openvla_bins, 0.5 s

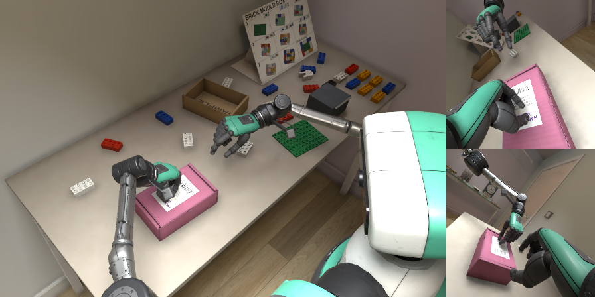R -7 11 1089, -57 73 38, -69 -16 -71, 26, tips 15 19 124, 15 75 125, 7 43 74, -10 40 66, -21 39 60. L -151 132 1057, -6 69 72, -60 56 -58, 4, tips 15 -32 124, 16 -60 125, 7 -44 74, -10 -40 66, -21 -39 60. Base. Camera 945, 5 -69 -73

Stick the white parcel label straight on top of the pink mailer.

128 128 128 129 128 128 69 128 128 128 128 128 128 128 128 128 128 128 128 128 128 128 148 114 143 128 135 136 17 128 128 128 128 128 128 128 128 128 128 128 128 128 128 128 128 128 128
